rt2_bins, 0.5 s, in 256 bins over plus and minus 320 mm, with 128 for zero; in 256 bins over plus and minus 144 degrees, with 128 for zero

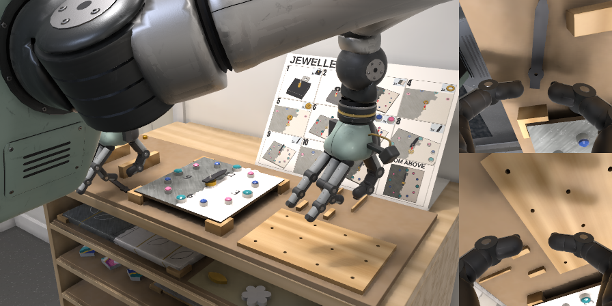R 489 -310 92, 0 1 -100, -90 43 0, 23, tips 0 -21 129, 23 98 134, 0 19 131, -23 103 129. L 405 178 39, 0 -1 -100, 97 -26 0, 21, tips 0 21 129, 23 -103 129, 0 -18 130, -23 -103 129. Base. Camera -210 -577 465, 75 56 -36, 59 -80 -1

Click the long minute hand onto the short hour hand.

0 128 128 128 128 128 128 208 128 128 128 128 128 128 128 128 128 128 128 128 128 128 124 128 128 128 212 128 128 128 128 128 128 128 128 128 128 128 128 128 128 128
